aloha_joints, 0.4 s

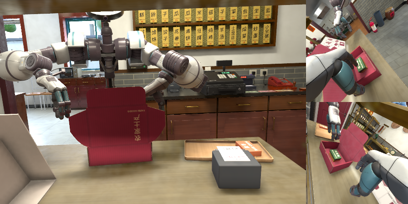R joints 86 66 -71 121 58 -51 31, 672 -206 177, 13 7 -99, 86 50 15, 66, tips 21 15 153, 30 101 155, 6 101 155. L joints 75 39 -46 91 89 -80 -60, 746 148 143, 16 -2 -99, 9 100 0, 75, tips 22 -11 153, 30 -106 155, 6 -106 154. Torso joints 498. Base. Camera 1620 1 386, -96 18 -19, 19 98 -4
[1.301, 0.682, -0.804, 1.583, 1.549, -1.401, -1.041, 0.63, 0.022, -0.011, 0.153, 0.030, -0.106, 0.155, 0.006, -0.106, 0.154, 1.504, 1.146, -1.248, 2.111, 1.015, -0.885, 0.539, 0.55, 0.021, 0.015, 0.153, 0.030, 0.101, 0.155, 0.006, 0.101, 0.155, 0.498, 0.000, 0.000, 0.000]

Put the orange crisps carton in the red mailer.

[1.273, 0.780, -0.737, 1.534, 1.616, -1.439, -1.174, 0.61, 0.022, -0.011, 0.153, 0.030, -0.104, 0.155, 0.006, -0.105, 0.154, 1.504, 1.146, -1.248, 2.111, 1.016, -0.885, 0.538, 0.56, 0.021, 0.015, 0.154, 0.030, 0.101, 0.155, 0.006, 0.101, 0.155, 0.498, 0.000, 0.000, 0.000]
